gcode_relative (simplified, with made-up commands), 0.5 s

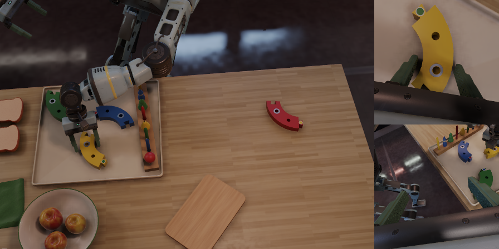R 441 -169 243, -11 82 -56, 99 15 2, 110. L 705 159 24, 32 28 -90, 66 -75 0, 68. Base. Camera 1291 867 1464, -48 -25 -84, -43 90 -2

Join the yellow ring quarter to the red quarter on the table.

T2 G91 G1 X0.1 Y0.1 Z-0.9 A0.0 B0.0 C0.0 S42.6
